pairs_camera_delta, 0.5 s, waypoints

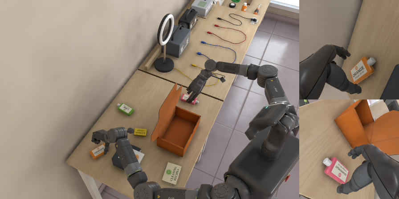R 257 -27 1662, -34 44 83, -44 71 -55, 88, tips 15 -4 124, 23 98 126, 6 98 126, -10 40 66, -22 39 59. L -263 247 1455, -32 76 56, 59 63 -51, 87, tips 15 4 125, 23 -98 126, 6 -98 126, -10 -40 66, -21 -39 59. Base. Camera 1347, -1 -62 -78

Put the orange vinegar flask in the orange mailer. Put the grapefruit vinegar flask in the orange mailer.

R: position x=-10 y=+20 z=+35 rotation rx=-0.1 ry=-1.2 rz=-1.5 grip=-41 thumb thumb_x=+0 thumb_y=+22 thumb_z=+0 index index_x=+0 index_y=-19 index_z=+0 middle middle_x=+0 middle_y=-22 middle_z=+0 ring ring_x=+0 ring_y=+0 ring_z=+0 little little_x=+0 little_y=+0 little_z=+0 | L: position x=-9 y=+31 z=+27 rotation rx=-0.3 ry=+1.1 rz=+1.2 grip=-38 thumb thumb_x=+0 thumb_y=-19 thumb_z=+0 index index_x=+0 index_y=+19 index_z=+0 middle middle_x=+0 middle_y=+22 middle_z=+0 ring ring_x=+0 ring_y=+0 ring_z=+0 little little_x=+0 little_y=+0 little_z=+0 | base forward=+0 left=+0 turn_left=+0.0
